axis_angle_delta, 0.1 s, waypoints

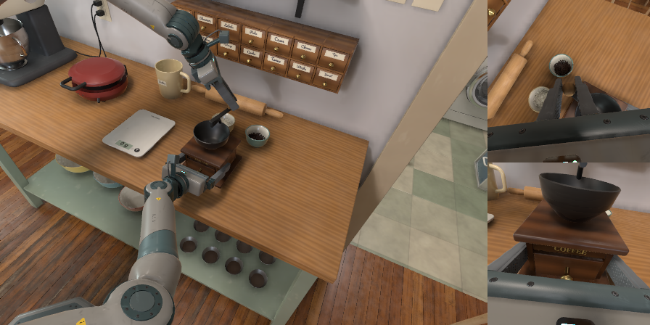R 705 298 919, 68 66 -31, 69 -72 0, 124. L 798 355 1090, 54 -8 -84, -15 -99 0, 26. Camera 536 -337 1606, 29 62 -72, 94 -34 8

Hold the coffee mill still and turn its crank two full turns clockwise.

right position: 0.0 0.0 -0.2; rotation: -0.55 0.80 0.25 0.2; gripper: 11.4
left position: -0.2 -9.5 0.0; rotation: 0.25 -0.88 -0.39 0.3; gripper: 2.3
